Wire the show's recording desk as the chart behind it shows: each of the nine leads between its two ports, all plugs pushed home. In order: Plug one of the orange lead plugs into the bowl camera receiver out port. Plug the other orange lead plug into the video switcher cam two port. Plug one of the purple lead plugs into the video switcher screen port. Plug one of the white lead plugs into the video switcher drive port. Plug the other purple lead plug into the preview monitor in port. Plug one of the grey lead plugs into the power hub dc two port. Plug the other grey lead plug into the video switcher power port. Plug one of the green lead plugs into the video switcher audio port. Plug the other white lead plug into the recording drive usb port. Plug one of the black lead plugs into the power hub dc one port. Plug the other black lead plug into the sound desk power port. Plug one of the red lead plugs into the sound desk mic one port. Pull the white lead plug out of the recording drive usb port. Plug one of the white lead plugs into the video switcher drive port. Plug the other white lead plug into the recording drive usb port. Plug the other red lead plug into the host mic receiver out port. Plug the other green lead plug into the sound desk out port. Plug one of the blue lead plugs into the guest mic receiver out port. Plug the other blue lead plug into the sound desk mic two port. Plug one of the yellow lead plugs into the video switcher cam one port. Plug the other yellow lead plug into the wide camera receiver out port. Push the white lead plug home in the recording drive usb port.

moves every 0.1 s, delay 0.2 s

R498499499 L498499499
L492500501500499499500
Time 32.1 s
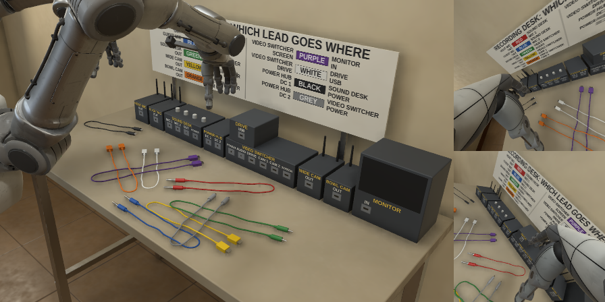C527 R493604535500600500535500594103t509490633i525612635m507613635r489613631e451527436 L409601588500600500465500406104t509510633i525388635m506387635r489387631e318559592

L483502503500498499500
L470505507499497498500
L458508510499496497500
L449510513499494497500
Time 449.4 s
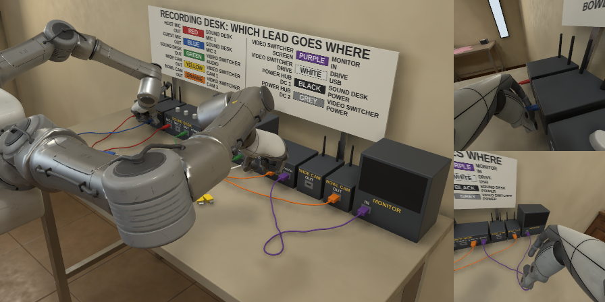C527 R521629482495591542599500512010t517532622i518569624m507547580r489543571e475579374 L427678663526591533579500439000t518460622i519438623m507451568r489453560e367585610

Lt501480492
Lt501480492
Lt501486495i503514493
Lt500496498i501504498
L501498502t500501500i499500500
Li499500500
Li500499500
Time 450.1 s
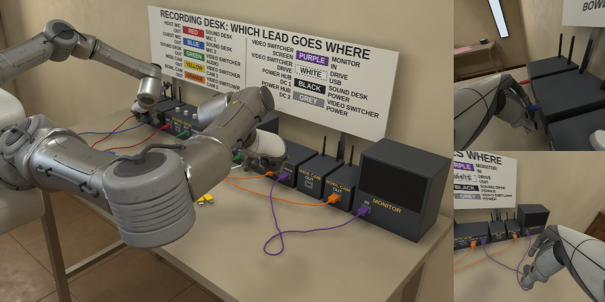C527 R521629482495591542599500512010t517532622i518569624m507547580r489543571e475579374 L427678664526591533579500439002t518462622i519437624m507451568r489453560e367585610

Lt500501500
Lt500503500i500498499
Li500498499
hold
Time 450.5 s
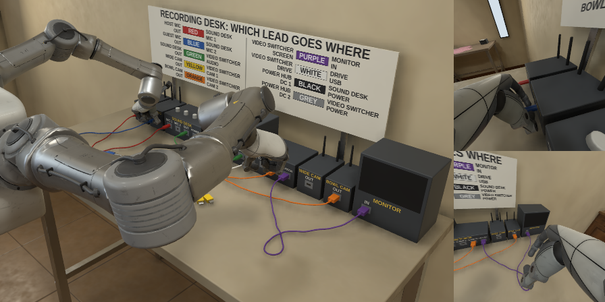C527 R521629482495591542599500512010t517532622i518569624m507547580r489543571e475579373 L428678664526591533579500439004t517463622i519435624m507451568r489453560e367585610

Lm500501503r500501503
Li500500501m500501506r500502505
Lm500500506r500501506
L498500499m499500506r500501506
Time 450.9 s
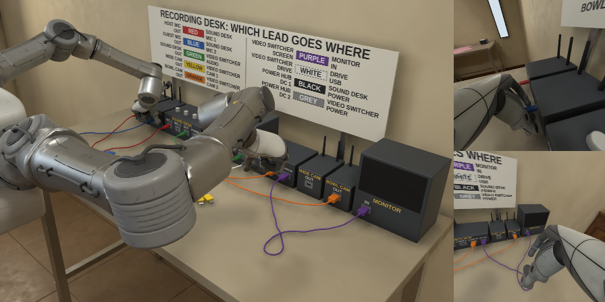C527 R521629482495591542599500512010t517532622i518569624m507547580r489543571e475579373 L428678664526591533579500439006t517465622i519433623m507452571r489454562e367585609

Lm499501506r500501506
L497497499t500501500i500499500
L496489497m500501503r500501503
L493481494
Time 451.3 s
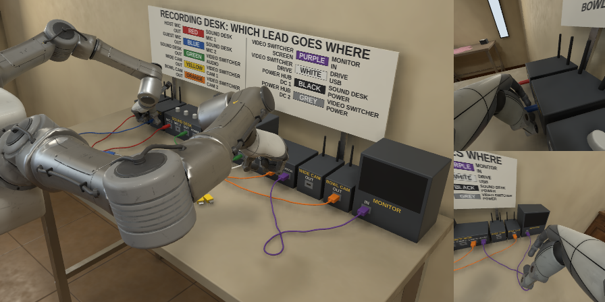C527 R521629482495591542599500512010t517532622i518569624m507547580r489543571e475579373 L427678664526591533579500439006t517465622i519433624m506453578r489456570e367585610

L486475486500502500500
L479472478500505500500e477467501
L473474471500514500500e466461501
L471478467500524500500
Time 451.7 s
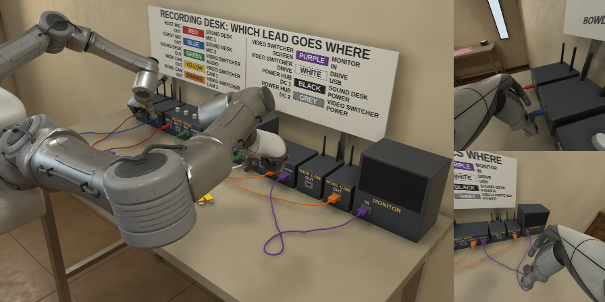C527 R521629482494591542599500512010t517532622i518569624m507547580r489543571e475579373 L423669658527590533577500436007t517466622i519432624m507453580r489457571e360575610

L470483464499529501500
L471486464499530501500
L472491464499531500500
L472495464499531500500
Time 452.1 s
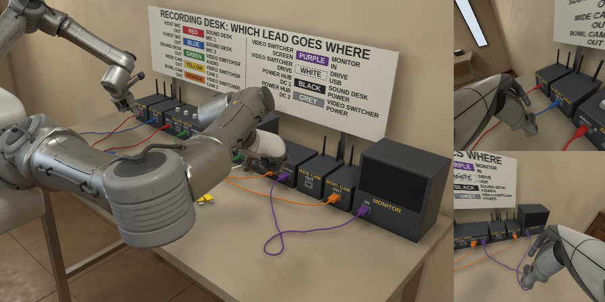C527 R521629482494591542599500512010t517532622i518569624m507547580r489543571e475579373 L412661643537591521548501412007t517466622i519432624m507453580r489457571e340561610

L472501463499531500500e443501500
L473506464499531500500e442509500
L473512465499531500500e442517499
L475516466500531499500e446522497
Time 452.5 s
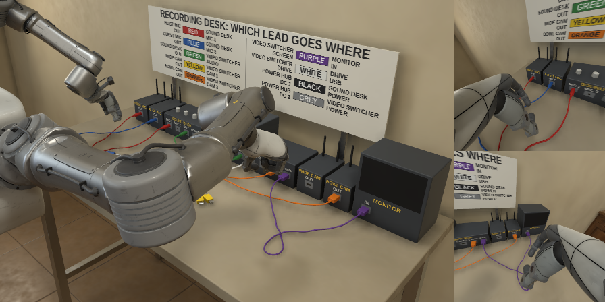C527 R521629482494591542599500512010t517532622i518569624m507547580r489543571e475578374 L401661627542591502505500400007t517466622i519432624m507453580r489457571e316560610

L480523470500527499500e459526499
L486528476499520499500e477524502
L493528485499512500500
L499523492500506500500
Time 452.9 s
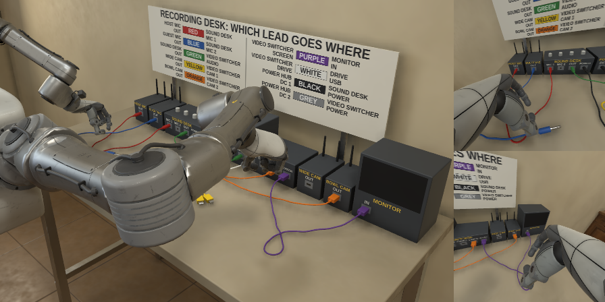C527 R521629482495591542599500512010t517532622i518569624m507547580r489543571e475579374 L393670614540591487467500405007t517466622i519432624m507453580r489457571e300569610

L501517496
L501512498
L500507499
L499503499
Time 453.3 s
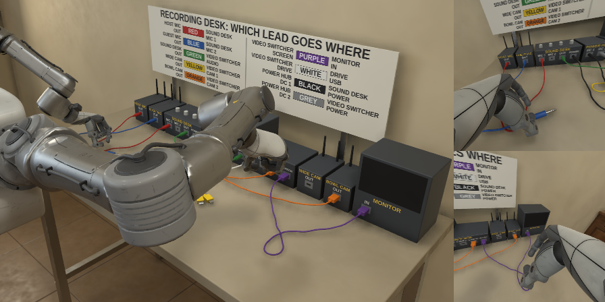C527 R521629482495591542599500512010t517532622i518569624m507547580r489543571e475579374 L393678612539591484462500407007t517466622i519432624m507453580r489457571e302574612

L499501499
hold
hold
L499500500
hold
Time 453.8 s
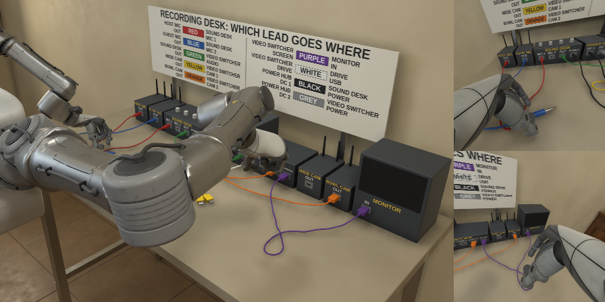C527 R521629482495591542599500512010t517532622i518569624m507547580r489543571e475579374 L394679612539591484463500407007t517466622i519432624m507453580r489457571e302575612

hold
hold
L500499499
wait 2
L499501500i499500500
L500506500499502500500t499502500i499498500
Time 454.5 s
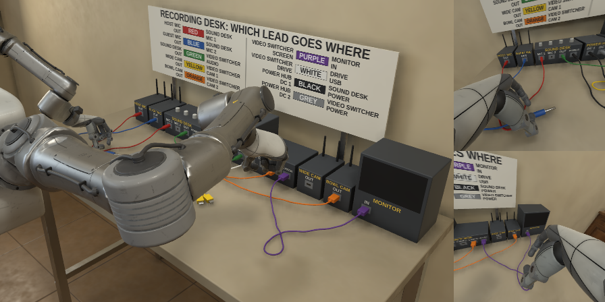C527 R521629482495591542599500512010t517532622i518569624m507547580r489543571e475579374 L394679612539591484463500407007t517466622i519432624m507453580r489457571e303575612

L502512499499503500500e501513504
L503513498
L503512498
L503509498
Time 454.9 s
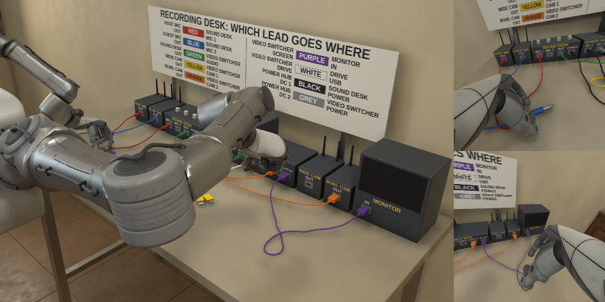C527 R521629482495591542599500512010t517532622i518569624m507547580r489543571e475578374 L395683611538591482460499408010t517468622i518430624m507453580r489457571e303579614

L502507498
L502504499
L500503499
L500503499
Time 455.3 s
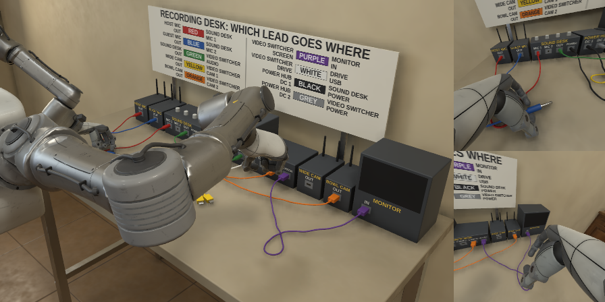C527 R521629482495591542599500512010t517532622i518569624m507547580r489543571e475578374 L396686611539591483460500408010t517468622i518431623m507453580r489457571e305582615

L499503499500501500500
Lt500501501
hold
Lt500500501i500500501
